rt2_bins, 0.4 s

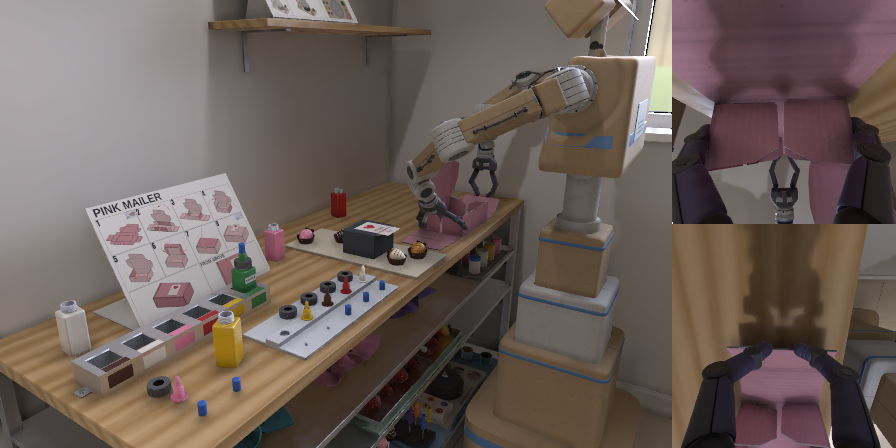R 394 -237 62, 1 -9 -100, -100 1 -1, 24, tips 0 -21 146, 0 19 146. L 403 119 33, 1 -71 -71, 100 1 0, 126, tips 0 78 143, 0 -84 139. Base. Camera -286 1677 578, 56 -77 -31, -81 -58 -1

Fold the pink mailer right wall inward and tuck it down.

0 128 157 139 156 128 127 197 128 128 128 128 129 129 128 128 128 128 128 128 0 128 127 129 128 127 128 128 128 128
